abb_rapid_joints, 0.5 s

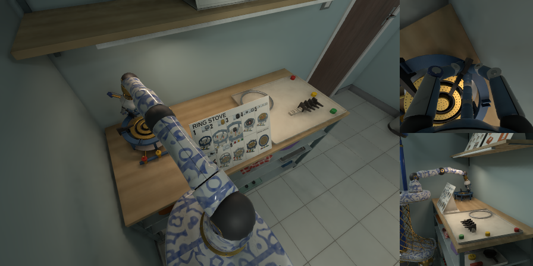R joints -12 75 -13 30 28 56 57, 791 159 924, 33 24 -91, 54 -84 -3, 4, tips 0 -13 147, 5 7 144, -6 7 144. Torso joints 582. Base. Camera 7 117 1600, 55 -28 -79, -46 -89 0
MoveAbsJ [-12.0,74.5,-13.2,30.4,28.1,55.8,56.5], vmax, fine, tool0;
g_MoveTo 4.5;
Set_thumb [0.0,-12.9,146.5];
Set_index [5.5,6.7,144.3];
Set_middle [-6.1,6.8,143.7];
Set_torso [582.3];
Set_base [0.0,0.0,0.0];

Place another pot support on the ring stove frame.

MoveAbsJ [-12.0,74.1,-13.4,30.0,27.9,56.6,56.8], vmax, fine, tool0;
g_MoveTo 20.2;
Set_thumb [0.0,-22.9,146.6];
Set_index [16.0,12.0,145.9];
Set_middle [-17.5,12.0,145.2];
